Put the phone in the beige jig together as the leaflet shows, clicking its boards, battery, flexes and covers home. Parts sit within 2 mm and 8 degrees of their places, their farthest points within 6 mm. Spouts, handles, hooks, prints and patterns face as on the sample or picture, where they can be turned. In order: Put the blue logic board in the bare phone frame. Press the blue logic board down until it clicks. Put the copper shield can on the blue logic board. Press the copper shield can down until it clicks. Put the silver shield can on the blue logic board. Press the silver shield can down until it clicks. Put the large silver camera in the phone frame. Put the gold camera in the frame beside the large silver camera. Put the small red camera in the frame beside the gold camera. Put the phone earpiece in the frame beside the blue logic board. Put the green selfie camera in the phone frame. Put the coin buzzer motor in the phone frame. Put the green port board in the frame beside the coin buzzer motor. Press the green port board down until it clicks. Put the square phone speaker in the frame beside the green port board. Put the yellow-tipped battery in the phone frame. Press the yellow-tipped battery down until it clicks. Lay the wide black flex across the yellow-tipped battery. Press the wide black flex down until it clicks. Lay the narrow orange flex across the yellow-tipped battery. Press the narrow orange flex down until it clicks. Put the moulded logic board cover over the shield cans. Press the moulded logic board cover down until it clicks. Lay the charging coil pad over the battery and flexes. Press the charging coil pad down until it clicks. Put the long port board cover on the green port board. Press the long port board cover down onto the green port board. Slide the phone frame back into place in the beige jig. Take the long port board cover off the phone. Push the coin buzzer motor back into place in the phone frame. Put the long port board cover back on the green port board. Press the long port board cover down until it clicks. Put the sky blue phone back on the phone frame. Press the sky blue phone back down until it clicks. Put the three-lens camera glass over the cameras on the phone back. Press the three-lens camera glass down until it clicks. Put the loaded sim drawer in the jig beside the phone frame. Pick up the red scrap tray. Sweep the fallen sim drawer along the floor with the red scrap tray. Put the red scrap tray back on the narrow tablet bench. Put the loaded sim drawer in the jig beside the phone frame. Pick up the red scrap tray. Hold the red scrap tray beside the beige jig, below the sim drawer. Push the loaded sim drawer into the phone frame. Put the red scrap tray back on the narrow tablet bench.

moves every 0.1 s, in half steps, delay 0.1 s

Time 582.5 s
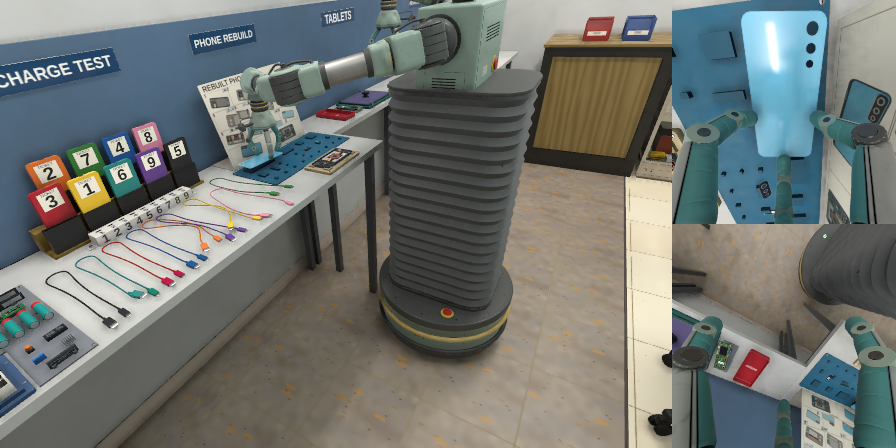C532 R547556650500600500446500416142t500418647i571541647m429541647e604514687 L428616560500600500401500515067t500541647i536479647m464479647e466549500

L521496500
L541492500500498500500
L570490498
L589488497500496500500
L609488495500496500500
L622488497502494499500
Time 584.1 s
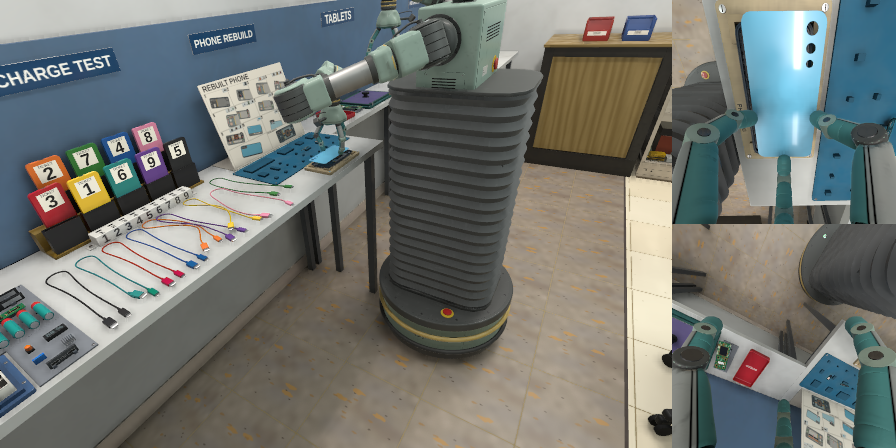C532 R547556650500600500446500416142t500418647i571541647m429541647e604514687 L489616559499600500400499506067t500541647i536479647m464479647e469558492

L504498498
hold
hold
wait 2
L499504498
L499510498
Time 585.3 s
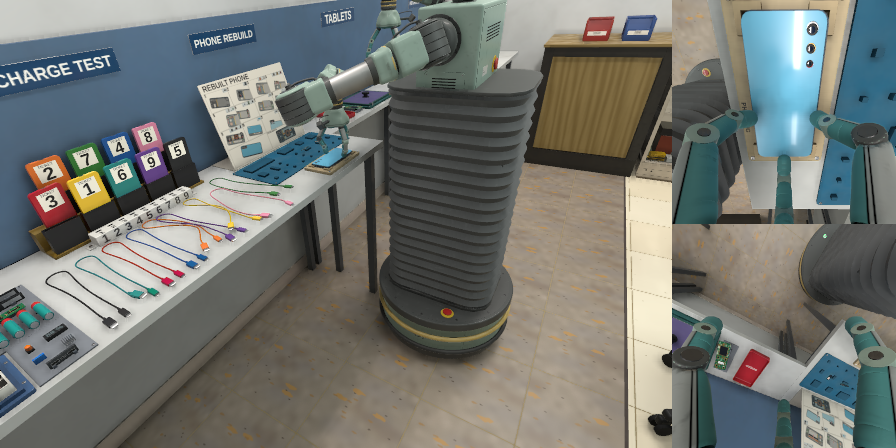C532 R547556650500600500446500416142t500418647i571541647m429541647e604514687 L491618559500600500400500505067t500542647i536479647m464479647e469560492

L501498497
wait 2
L502498499
Lm507504498
Lt500496499i494504499m505503499
Lt500500499i499501499m500500499
Lt500505500i504498500m496497500
Lt500506500i505497500m495496500
Li506497500m495496500
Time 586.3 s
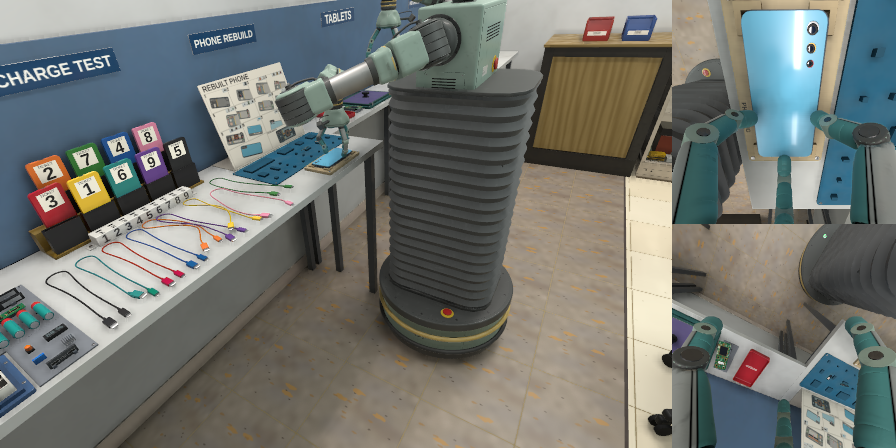C532 R547556650500600500446500416142t500418647i571541647m429541647e604514687 L491618559500600500400500505069t500543646i537479647m463479647e469560492

Li505497500m497498500
Li501499500m499500500
hold
L502496499
L500492500
L500486500
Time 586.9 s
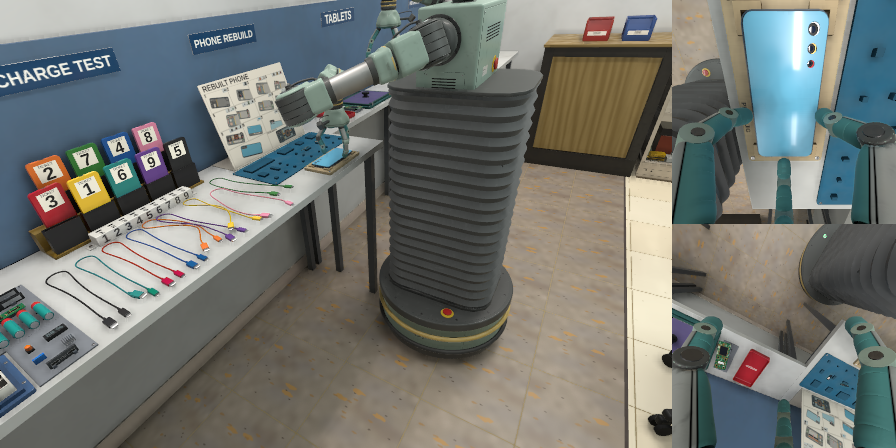C532 R547556650500600500446500416142t500418647i571541647m429541647e604514687 L491618559500600500400500505079t500548646i541476647m459476647e469560492

L502484499
L502486499
hold
L501496497
hold
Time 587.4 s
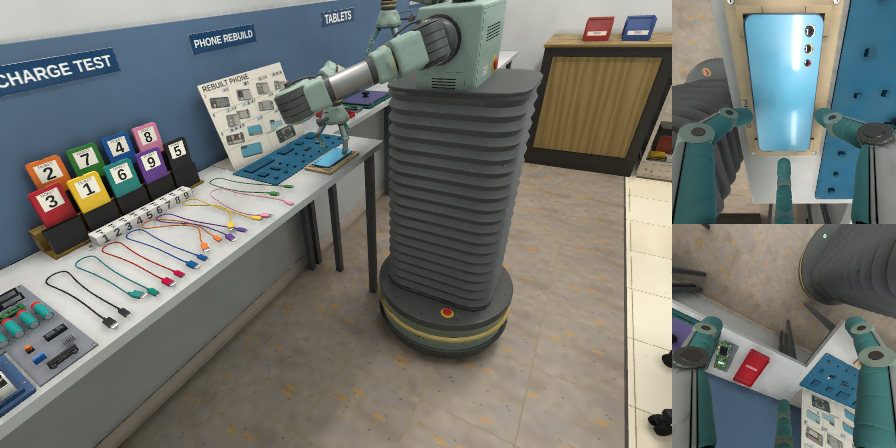C532 R547556650500600500446500416142t500418647i571541647m429541647e604514687 L491616559500600500400500505079t500548646i541476647m459476647e469559492

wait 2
L511498487500502496500
L520498478500502491500
L527498467499500485500
L530498463498500483500
L527498467499500485500
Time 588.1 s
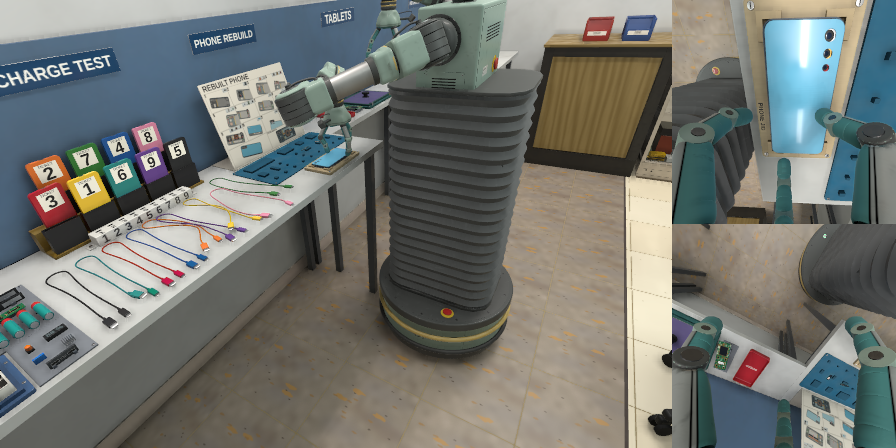C532 R547556650500600500446500416142t500418647i571541647m429541647e604514687 L494616556505600500400505505079t500548646i541476647m459476647e470560489

L522500474500500488500
L515506485501500493500
L507512492
L503516496
L505520497
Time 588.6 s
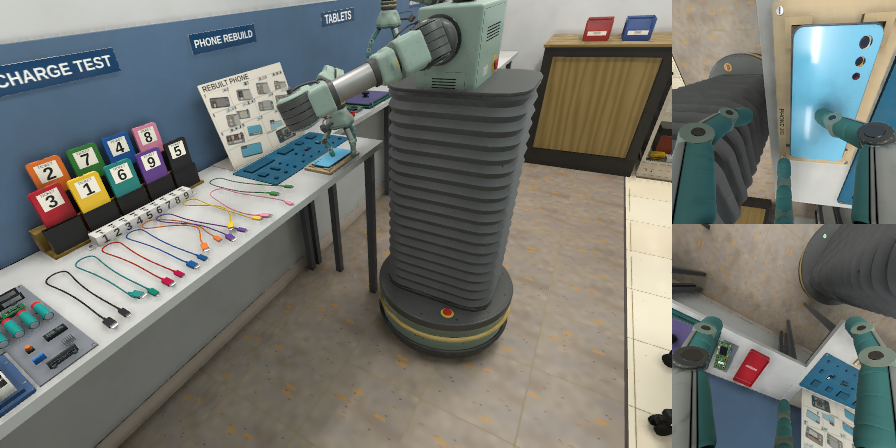C532 R547556650500600500446500416142t500418647i571541647m429541647e604514687 L498617551513599500401513505079t500547646i541476647m459476647e471561483

L505526497t500501501
L505532497
L506536494
L509540495t500503503
L509538495t500504503
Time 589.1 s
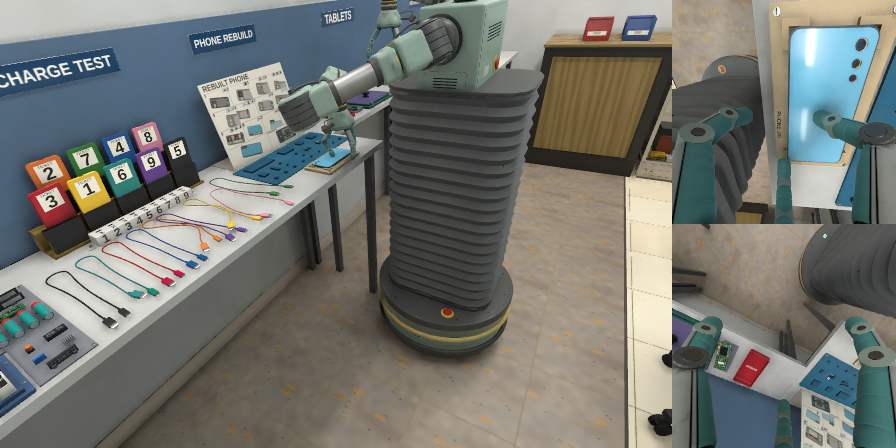C532 R547556650500600500446500416142t500418647i571541647m429541647e604514687 L498618551509600501400509505077t500545645i541476647m459476647e472561483

L509534495t500505504
L509520495t500506504
L507504496t500507504
L505490497t500508504
L504480498
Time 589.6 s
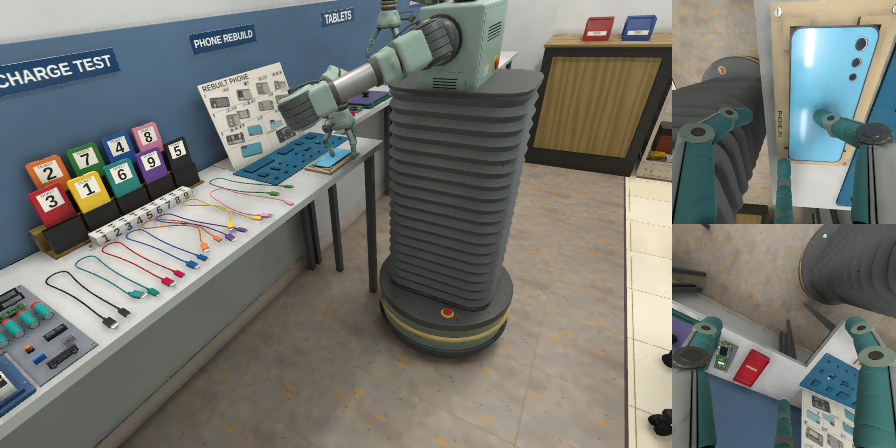C532 R547556650500600500446500416142t500418647i571541647m429541647e604514687 L498617551509600500401509505078t500546647i541476647m459476647e471561484

L502480499
Lt500500499
Lt500497498
Lt500496498
hold
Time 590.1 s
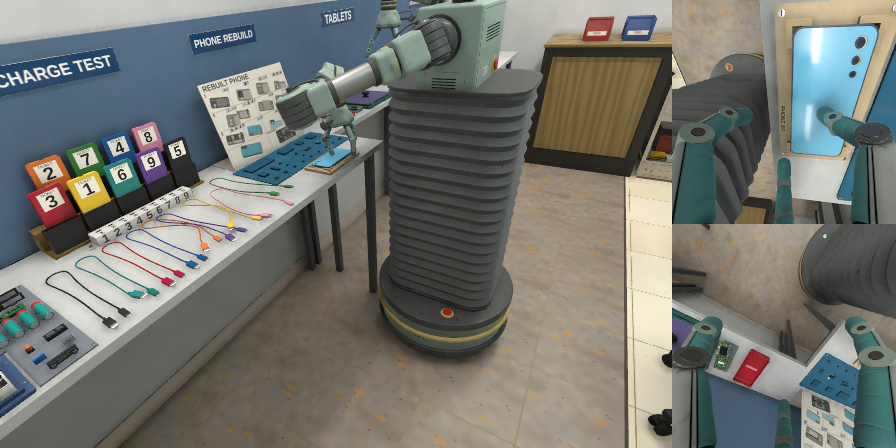C532 R547556650500600500446500416142t500418647i571541647m429541647e604514687 L499615551514599499401514505080t500549648i541476647m459476647e471560484

L501498497t500504499i504498500m495497500
L501492497t500513500i512494500m488493500
L502484499t500521500i518490500m482489500
L502480499t500525500i522487500m478487500
L502480499t500520500i520489500m481489500
Lt500513499i512493499m488493499
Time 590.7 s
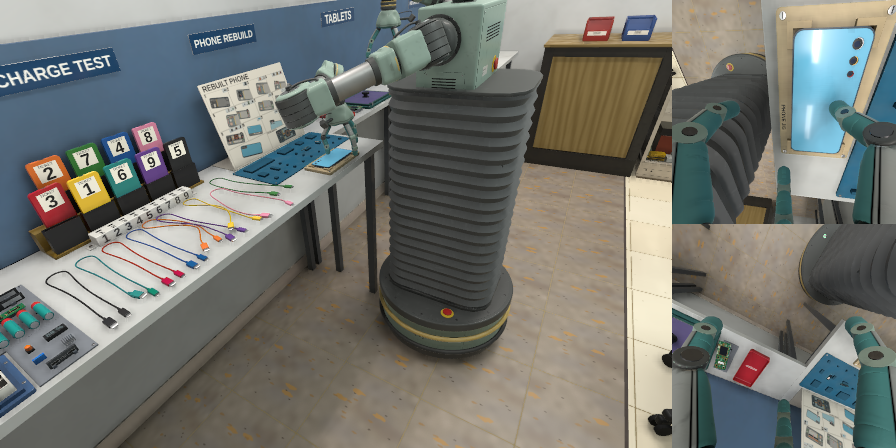C532 R547556650500600500446500416142t500418647i571541647m429541647e604514687 L498613550514599499401514505120t500569647i559466647m441466647e471559484

hold
hold
hold
hold
hold
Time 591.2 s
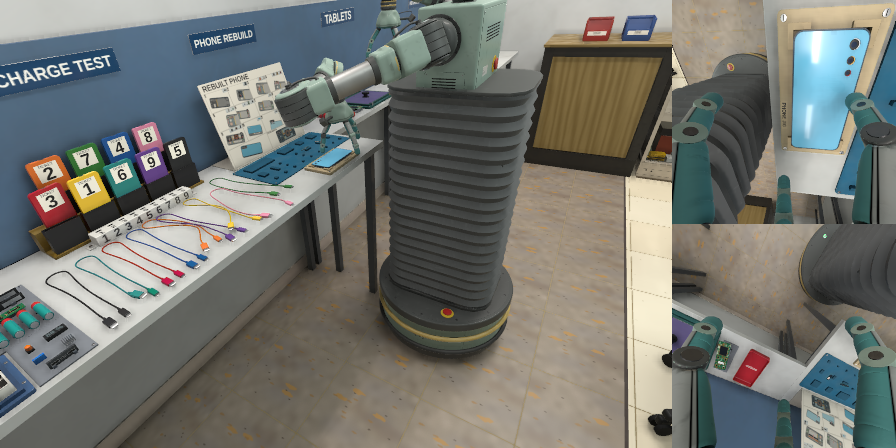C532 R547556650500600500446500416142t500418647i571541647m429541647e604514687 L498611550514599499401514505142t500582646i571459647m429459647e471558484

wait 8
L491496509501508502500t500495500i496502500m504502500
L479496520505516504500t500487500i489506500m510506500
L465494535508528507500t500488500m510506500
L453496544509536509500t500490500i490506500m509506500
L446494550512544509500t500494500i490506500m509506500
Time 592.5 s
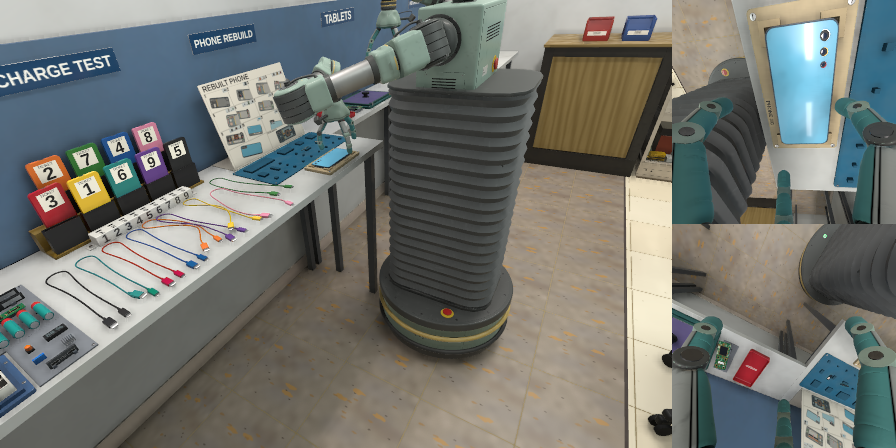C532 R547556650500600500446500416142t500418647i571541647m429541647e604514687 L494611555511599501402511518123t500569647i560465647m440465647e470557486

L443494554514546508500t500495500i490506500m510506500
L443494554516546507500t500495500i490506500m510505500
L441496555516546507500t500494500i490506500m510505500
L440500553516546507500t500493500i490506500m510506500
L440504553516548505500t500492500i496502500m509505500
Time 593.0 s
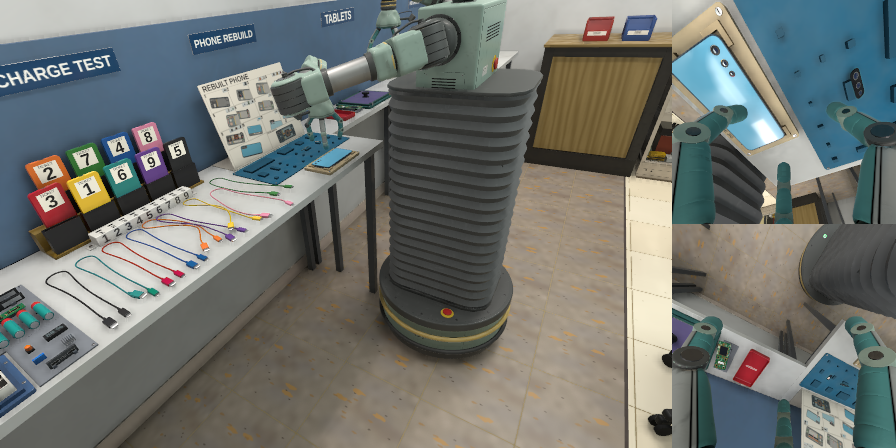C532 R547556650500600500446500416142t500418647i571541647m429541647e604514687 L480611568507599509415501553095t500560647i546474647m454473647e467553493

L440508553517548502500t500491500i496502500m504502500
L440508553517546502500t500491500i497502500m503502500
L442508552517544502500t500491500
L446508548516540500500t500499500i494503499m506504499
L458506539513534499500t500498500i499500500m501501500
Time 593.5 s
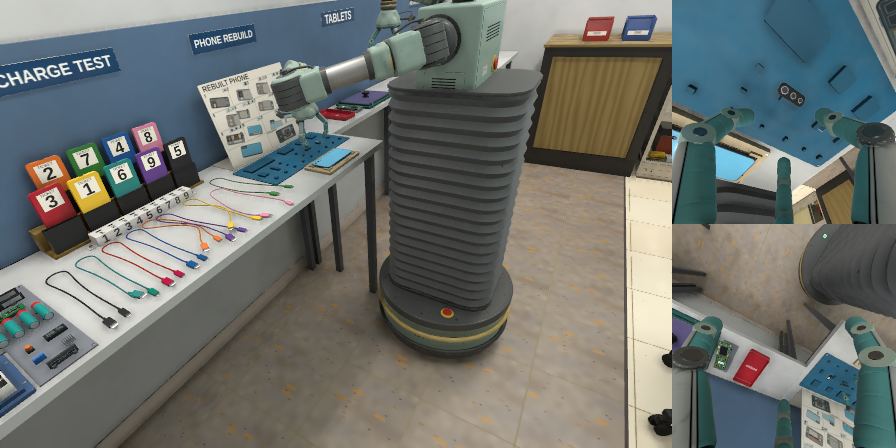C532 R547556650500600500446500416142t500418647i571541647m429541647e604514687 L466613581511598518441492580076t500547647i540477647m460477647e466553499

L470504528510524501500t500497500i496502500m503502500
L485500515505514502500t500497500i502499500m498499500
hold
Li502499500
L501498497
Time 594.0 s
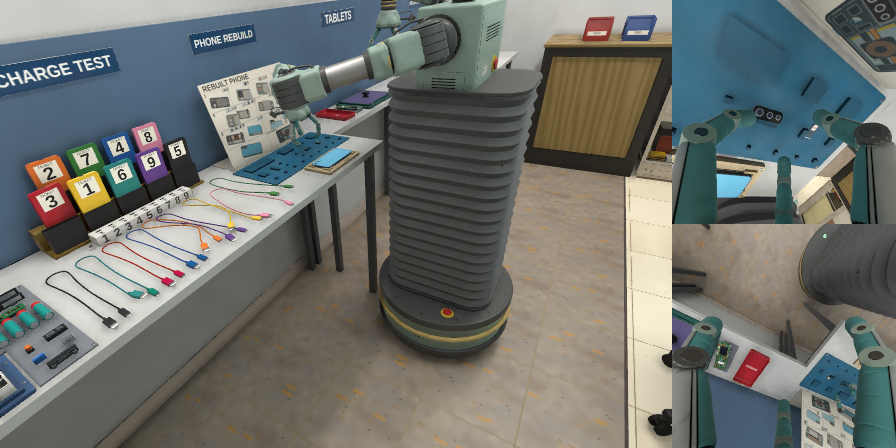C532 R547556650500600500446500416142t500418647i571541647m429541647e604514687 L460614587514597522453487587073t500545647i538478646m462478647e466553504

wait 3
L502508499
L504520498
L504526498
L501524497
L501514497
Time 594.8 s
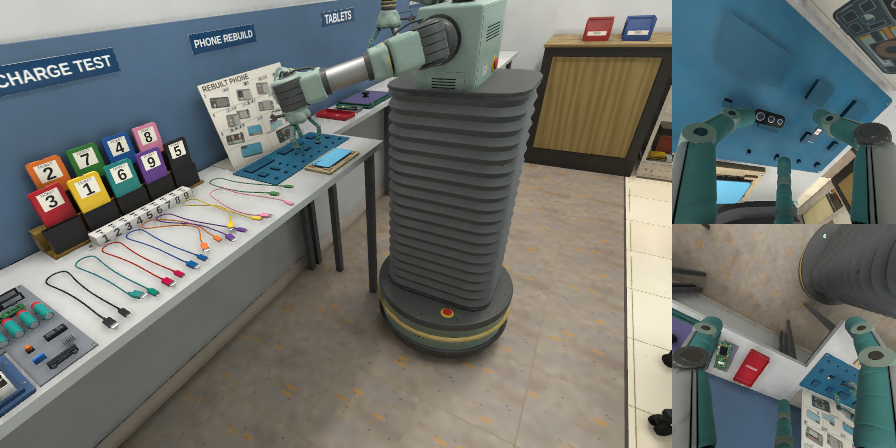C532 R547556650500600500446500416142t500418647i571541647m429541647e604514687 L460617586514597522453487587074t500545647i539478646m461478646e467555504

L502506499
L505498504
L507498508
L508498510
L510498510
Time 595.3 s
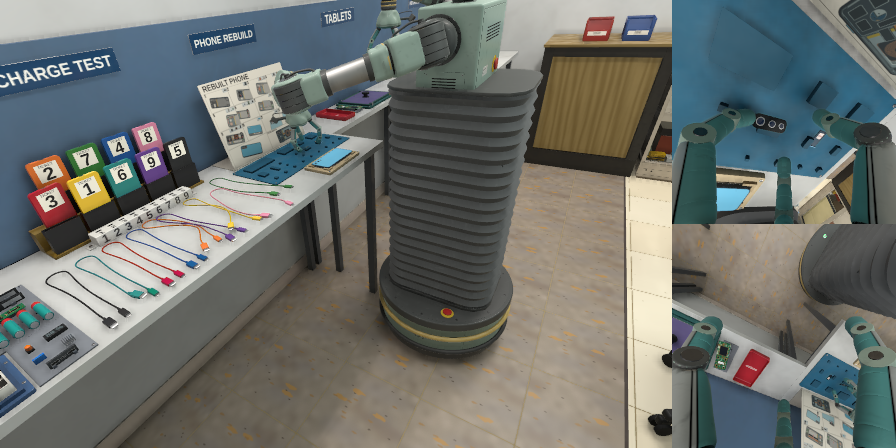C532 R547556650500600500446500416142t500418647i571541647m429541647e604514687 L460619587514597522453487587074t500545647i539478646m461478646e467556505

L510498510
L510498510
L510498510
L508498511
L508498511
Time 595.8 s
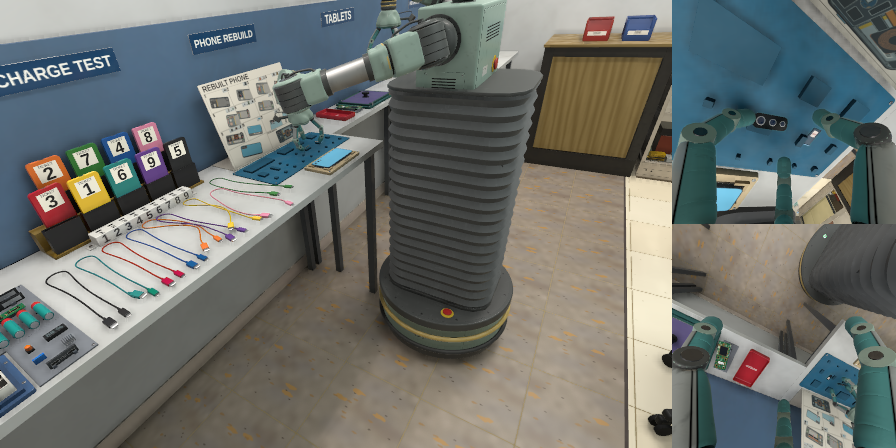C532 R547556650500600500446500416142t500418647i571541647m429541647e604514687 L462619590514597522453487587074t500545647i539478646m461478646e467556508

L508498511i501500501
L510498510
L510500510
L510500510
L510500510
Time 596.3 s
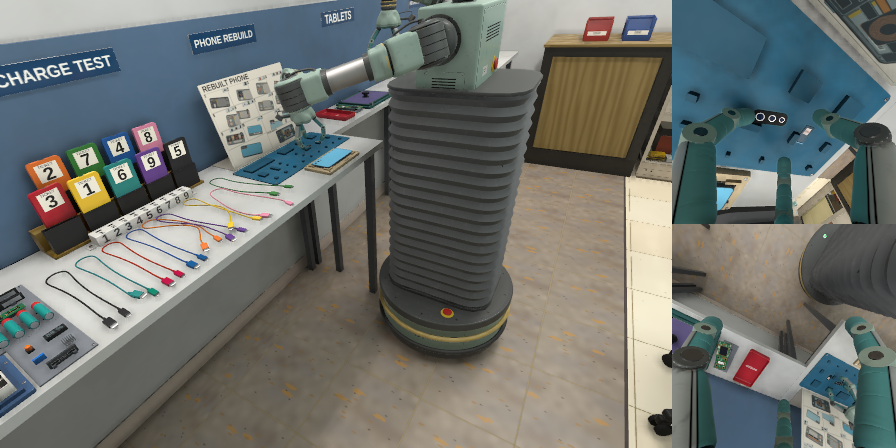C532 R547556650500600500446500416142t500418647i571541647m429541647e604514687 L464619593513597522453487587074t500545647i540477647m461478646e467556510

L508500511i499500500
L508500511
L510500510
L509500509
L507500505
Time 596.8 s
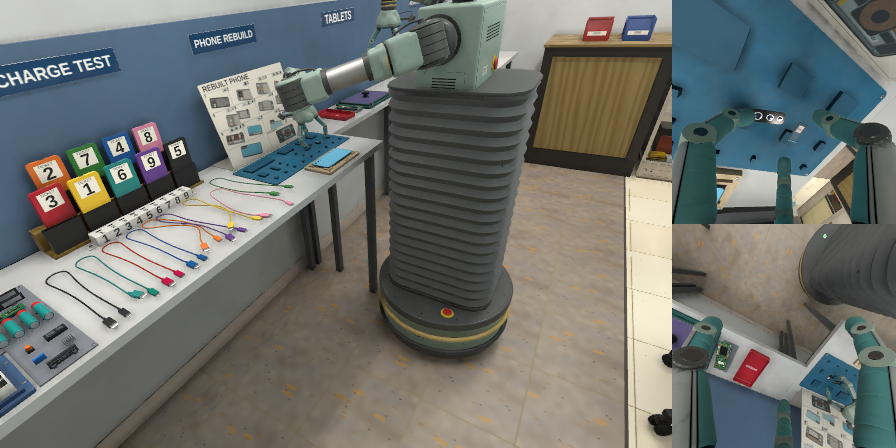C532 R547556650500600500446500416142t500418647i571541647m429541647e604514687 L466619596513597522453487587074t500545647i539477647m461478646e467557513

L503498501
L500486496
L499474494i499500500
L499464494
L500464496
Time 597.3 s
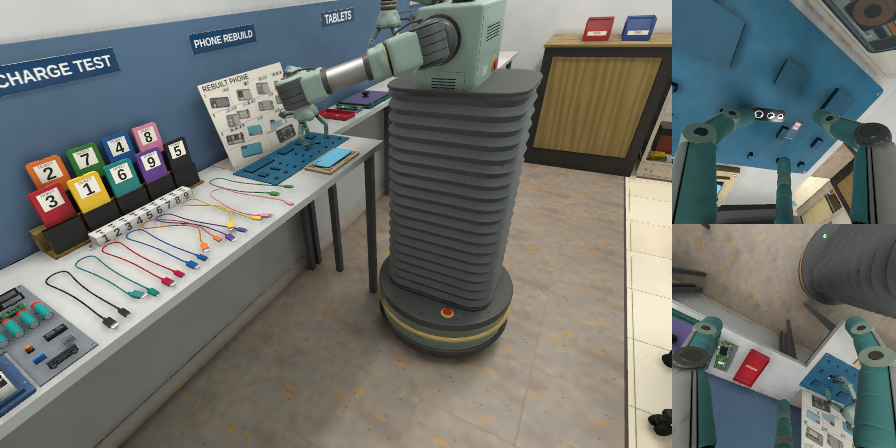C532 R547556650500600500446500416142t500418647i571541647m429541647e604514687 L466618596514597522453487587074t500545647i539477647m461478646e467556513

L501474497i501500500
hold
hold
hold
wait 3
L499500498496504502500t500493493i493504491m507504491
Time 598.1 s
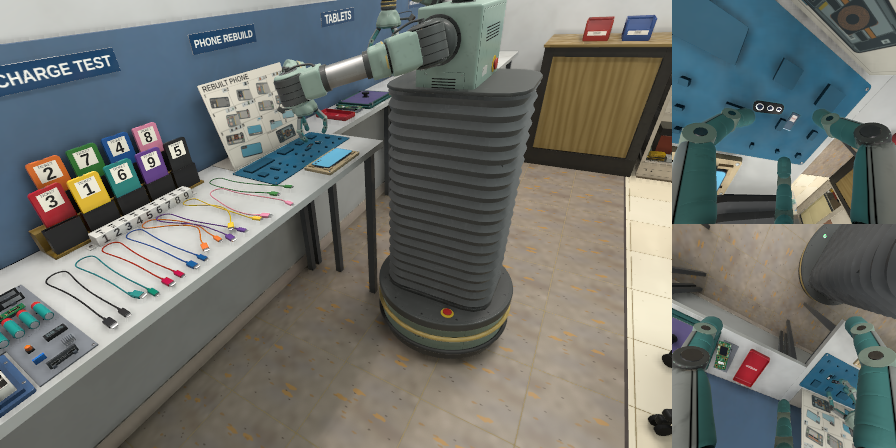C532 R547556650500600500446500416142t500418647i571541647m429541647e604514687 L466613596514597522453487587074t500545647i539477647m461478646e466553513

L496504497493508504500t500489489i489506487m510506487
L494508497490512508500t500488487i489506488m511506488
L491510496487516509500t500490492i490506493m510505493
L490514494484520513500t500493496i492505497m508504497
L489516492483524514500i498501499m504502499
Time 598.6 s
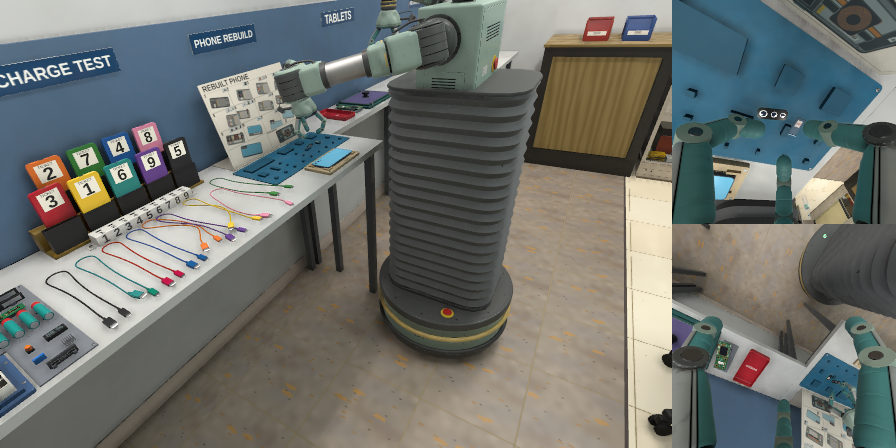C532 R547556650500600500446500416142t500418647i571541647m429541647e604514687 L465615595511598514461491592043t500530633i525485633m475485633e466551516

L489516492484522516500t500497500i497502500m503502500
L490512494485520515500t500503502i498501499
L493508495488514511500t500502501i494504498m506503498
L495506496493510508500t500497498i499501499m501501499
L498502496496506505500t500493497i497501498m503502498
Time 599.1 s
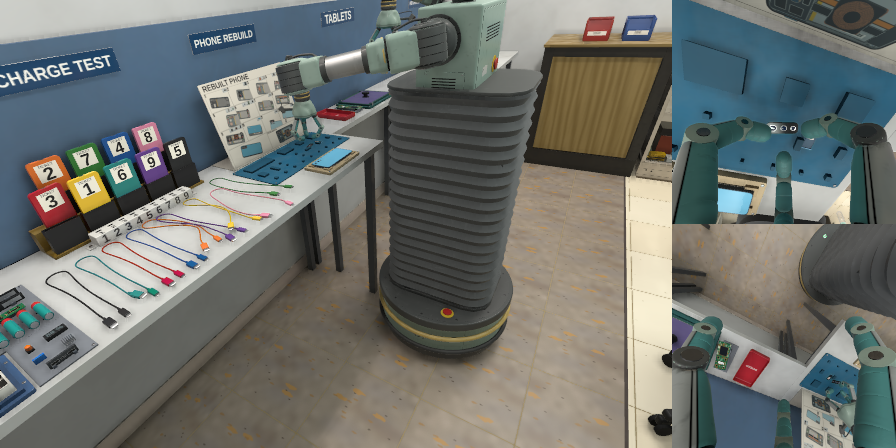C532 R547556650500600500446500416142t500418647i571541647m429541647e604514687 L462619594501600501476499597033t500529634i520489632m481489632e467548523

Lt500493498i497501499m502502499
Lt500499500i501499501m498499501
Lt500501501
hold
hold
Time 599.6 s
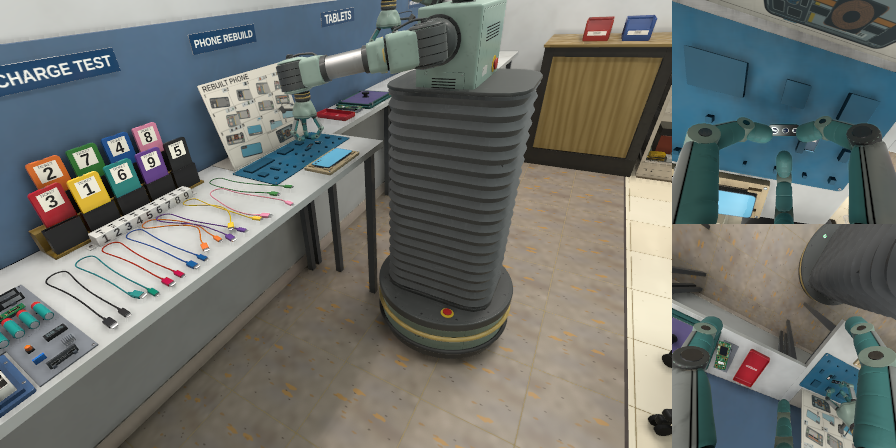C532 R547556650500600500446500416142t500418647i571541647m429541647e604514687 L461619594500600500478500598029t500523632i519489632m481489632e467547525

hold
L502496499499504498500t500508500i508496500m493496500
L503494501495510498500t500511505i515492510m486492510
L504490503490520499500t500517513i517490515m483490515
L505488504488526500500t500515513i513493512m487493512
L505488504486532499500
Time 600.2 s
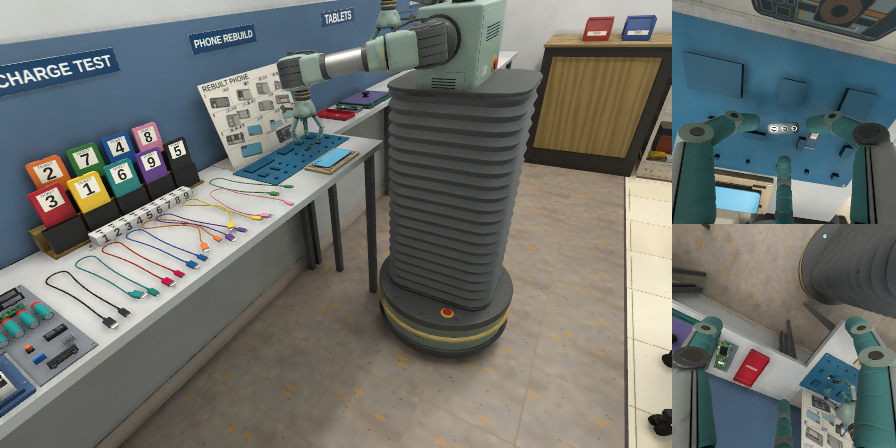C532 R547556650500600500446500416142t500418647i571541647m429541647e604514687 L462618594501600496487505599065t500538642i536479644m464480644e467546527

L506486506484536500500i501499501m499499501
L506484506480538502500
L506484506480538502500
L506486506483534502500
L505488504486530503500
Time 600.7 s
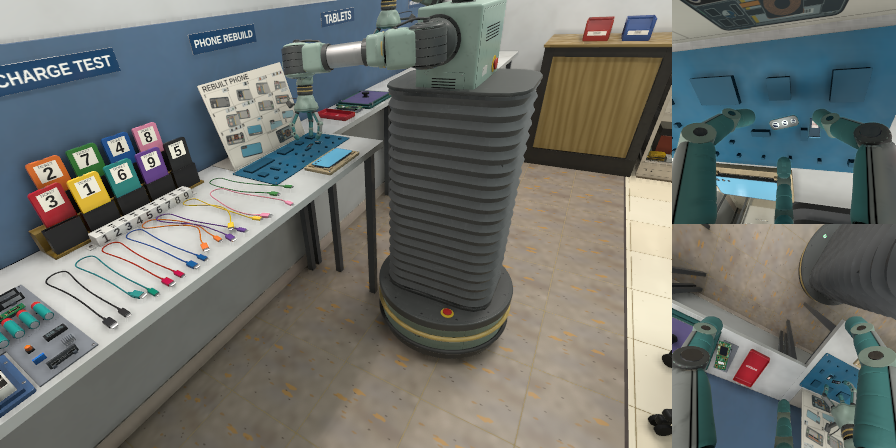C532 R547556650500600500446500416142t500418647i571541647m429541647e604514687 L463615596497598482515519597074t500545647i539477646m461477646e469540537

L504488503489522504500
L503492501492516502500
hold
hold
L501496497
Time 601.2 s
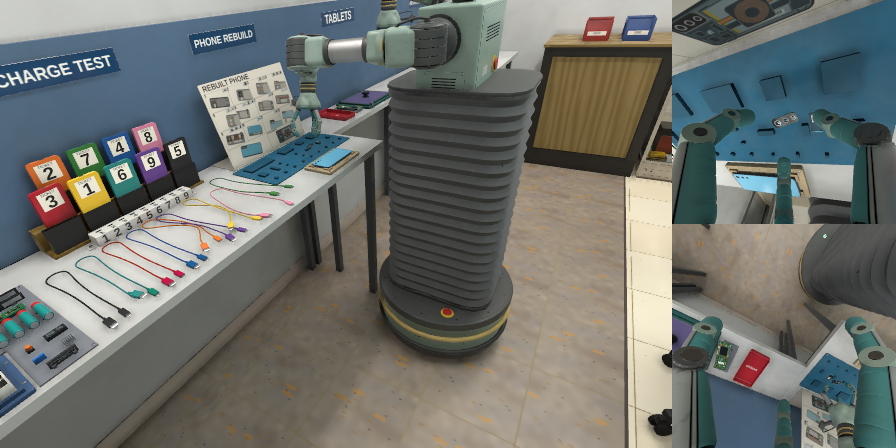C532 R547556650500600500446500416142t500418647i571541647m429541647e604514687 L463614597492597475529526592074t500545647i539477646m461477646e472536543

hold
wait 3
L500492496502496499500t500493494i493504492m507504492
L500488496504492500500t500489489i490506487m510506487
L499492494508482498500t500488487i490506488m510506488
L498502492512474498500t500489491i491506493m509505493
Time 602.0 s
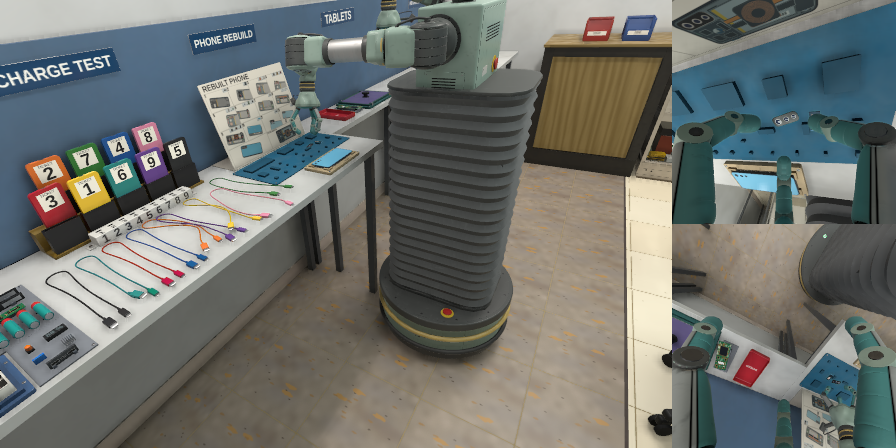C532 R547556650500600500446500416142t500418647i571541647m429541647e604514687 L463613597493597476527525593059t500538641i532481640m468481640e471536543

L498512488517466498500i492505497m508505497
L498516488520464498500i497501499m503502499
L498518488520462498500t500497500i496502500m504502500
L496516489518462499500t500503502i498501499m502501499
L496514489516464500500i494504498m506503498
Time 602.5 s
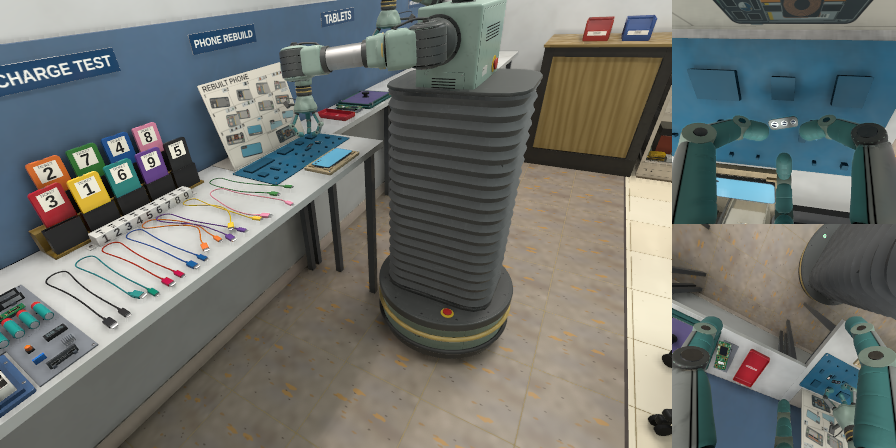C532 R547556650500600500446500416142t500418647i571541647m429541647e604514687 L462616595500599489499511599036t500527633i522487633m478487633e468541534

L499512489516468500500t500497499i499501499m501501499e495536462
L501508493513474502500t500493497i497502499m503502499
L501506493510482501500t500492497i498501499m502501499
L500502496505490502500t500499500i501499501m499499501
Lt500501501
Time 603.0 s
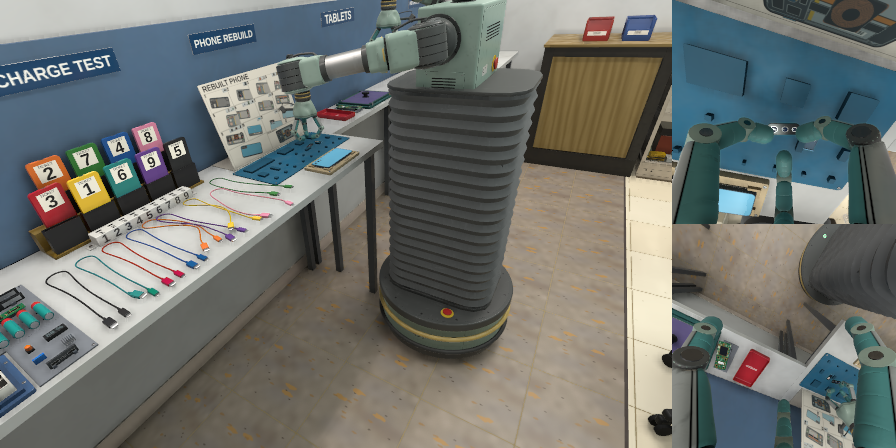C532 R547556650500600500446500416142t500418647i571541647m429541647e604514687 L462619594500600500477500597027t500522631i518490631m482490631e467547525

hold
hold
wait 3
L501506497
L501516497500502500500
L503526496
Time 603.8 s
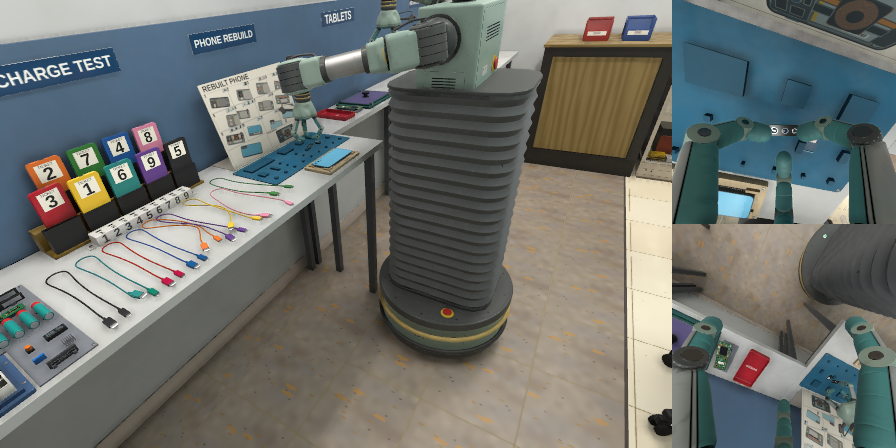C532 R547556650500600500446500416142t500418647i571541647m429541647e604514687 L462619594500600500476500597031t500524633i520488632m480488632e467548524

L503528496500502500500
L503524496
L501516497
hold
L502502499
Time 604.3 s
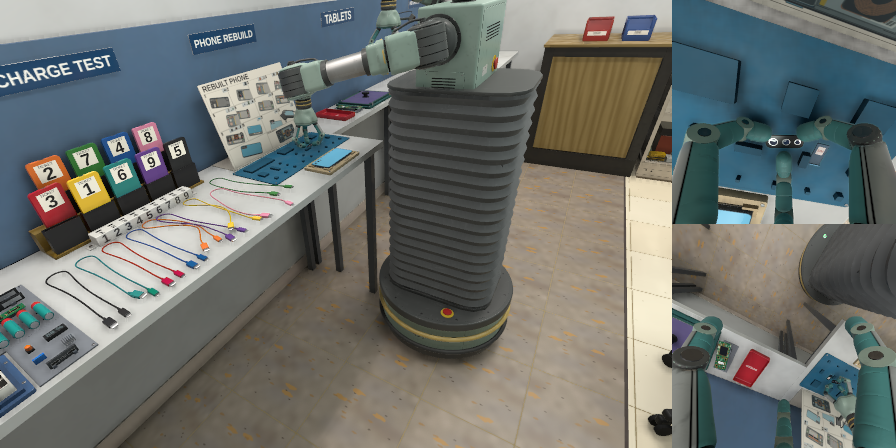C532 R547556650500600500446500416142t500418647i571541647m429541647e604514687 L462626594500600500477500597031t500524633i520488632m480488632e468552525

hold
hold
L501498497500502500500t500494500i496503500m504503500
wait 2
Lt500501500i499500500m501500500
Lt500499499i497501498m503502498
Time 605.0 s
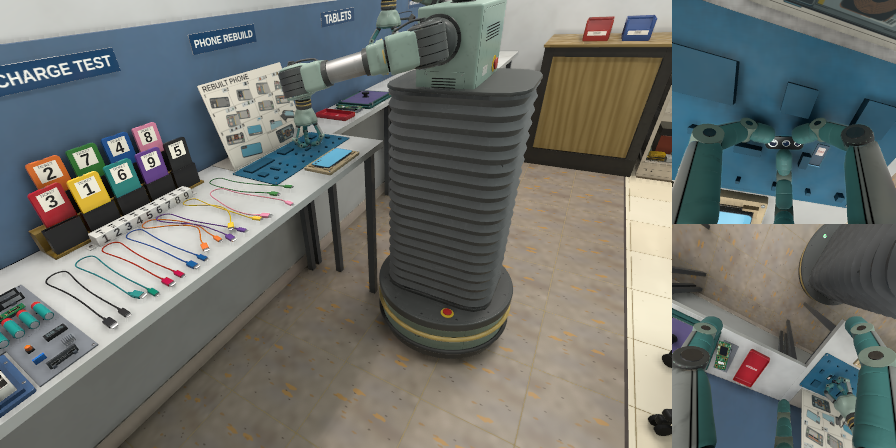C532 R547556650500600500446500416142t500418647i571541647m429541647e604514687 L462626594500600500478500598023t500519632i517490632m483490632e468552525

Lm504502498
Lt500498499i497502498
hold
Li498500500
L502498499t500498499i498500499
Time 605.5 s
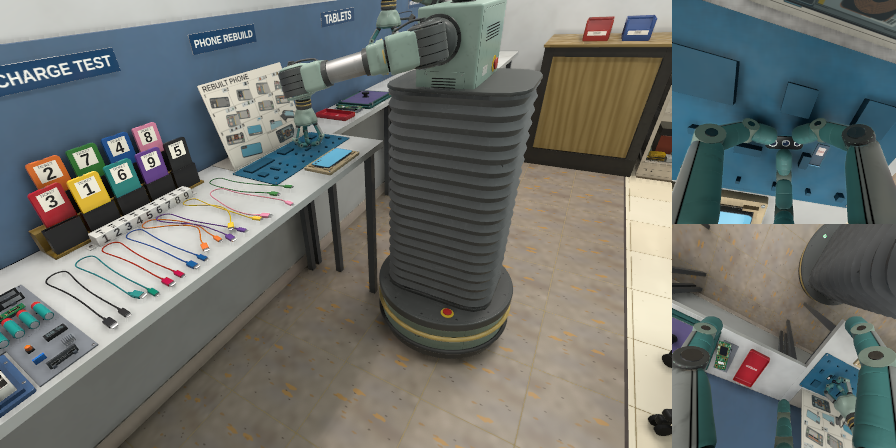C532 R547556650500600500446500416142t500418647i571541647m429541647e604514687 L462626594500600500478500598020t500518632i515492631m484490632e468552525

Li498500500m502503499
Li499501500
Lt500498499i499501500
L501494497t500497499
L501488497
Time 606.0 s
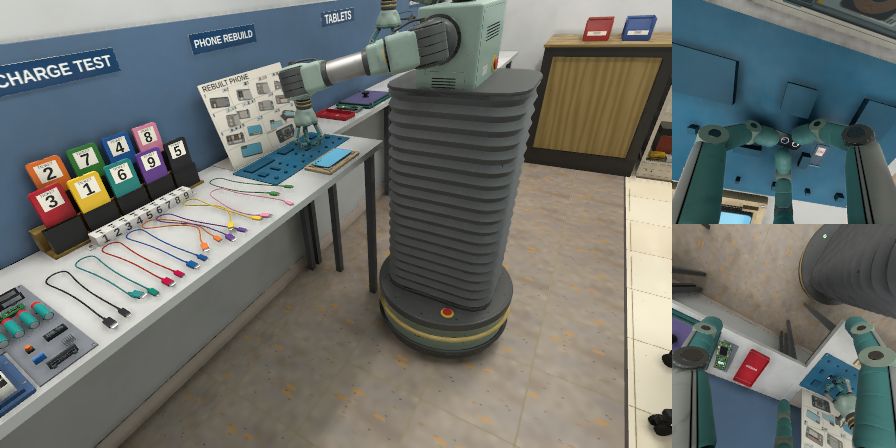C532 R547556650500600500446500416142t500418647i571541647m429541647e604514687 L462626594500600500478500598018t500518632i513493631m485490632e468552525

L501478497i499500500m503504498
L501470497
L501466497
L501470497
hold
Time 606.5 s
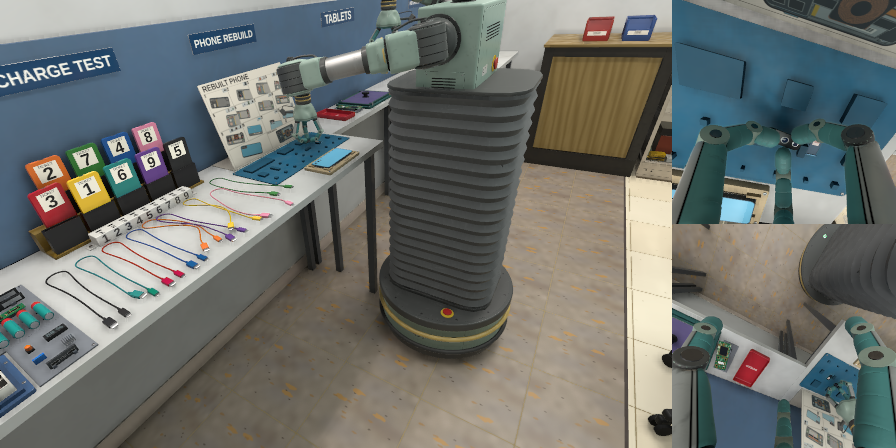C532 R547556650500600500446500416142t500418647i571541647m429541647e604514687 L462621594500600500478500598017t500518632i512493630m485490632e467549524

hold
hold
L506494481500498500500
L510492460500496500500
L517488431500494500500
L522488411500492500500
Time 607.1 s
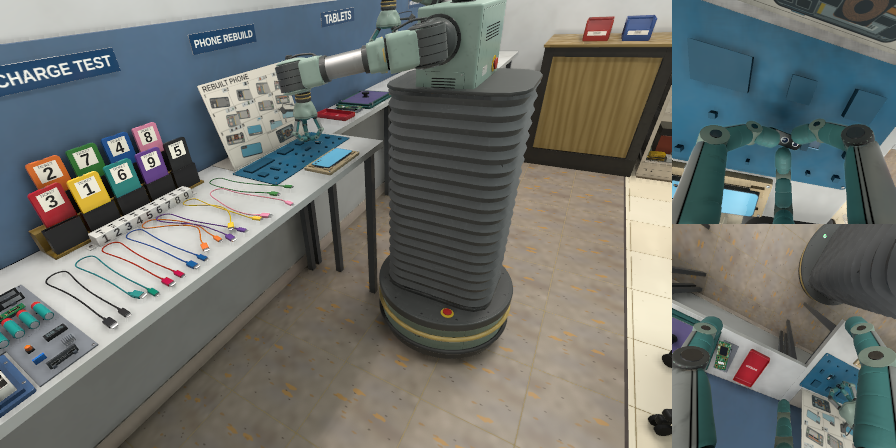C532 R547556650500600500446500416142t500418647i571541647m429541647e604514687 L462619591500600500477500597017t500518632i512493630m485490632e466547521

L526488390500490500500
L528490380500488500500
L530496376500488500500
L530504376500488500500
L531510385499490498500m502505498
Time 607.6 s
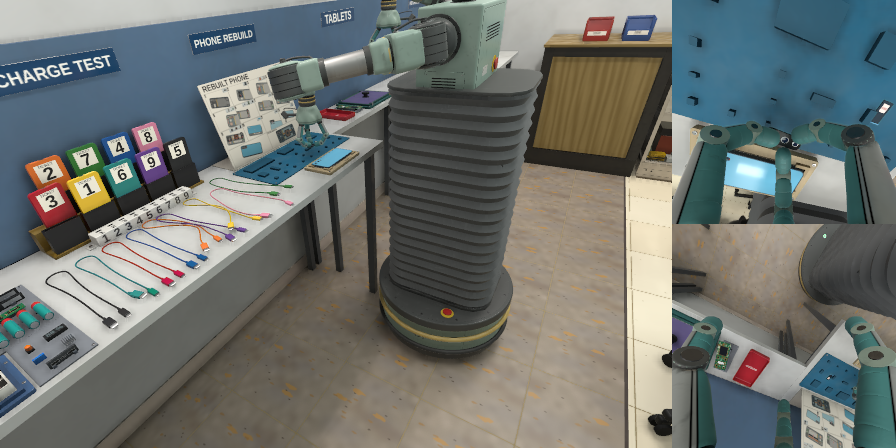C532 R547556650500600500446500416142t500418647i571541647m429541647e604514687 L467617569499600500470500596017t500518632i512493630m485490632e465546497

L527510399499492498500
L519508423499494498500
L515506444500494500500
L508502468
hold
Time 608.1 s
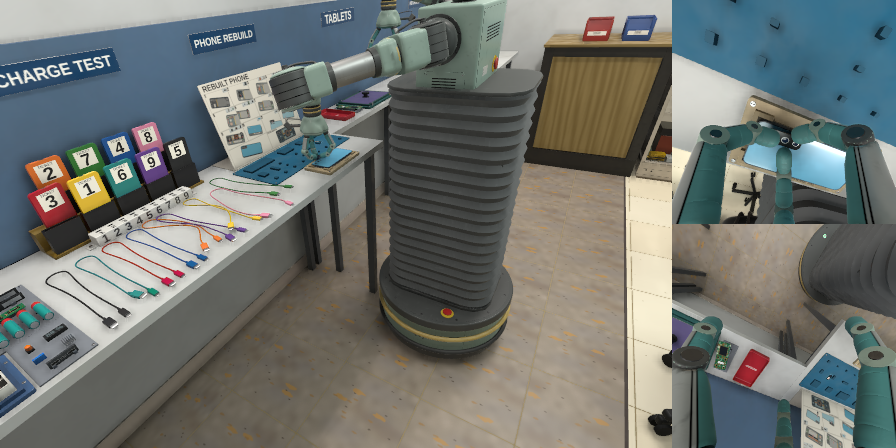C532 R547556649500600500446500416142t500418647i571541647m429541647e604514687 L473619546500600500464500593017t500518633i512493630m484491633e470547476

hold
hold
hold
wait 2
L502504499500502500500
L502510499500506500500
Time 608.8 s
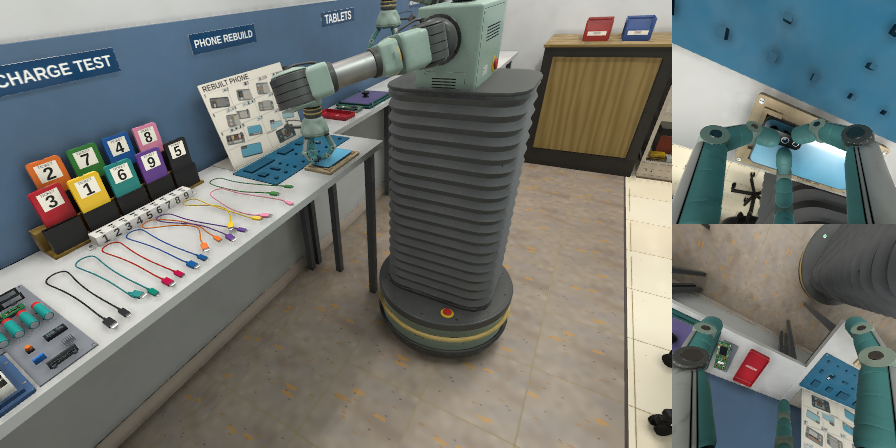C532 R547556650500600500446500416142t500418647i571541647m429541647e604514687 L474620543500600500462500593017t500518633i512493630m484491633e471546474

L502512499
L502508499500504500500
L502504499t500500501i502499502m501499501
L502500499500502500500
Li502499502
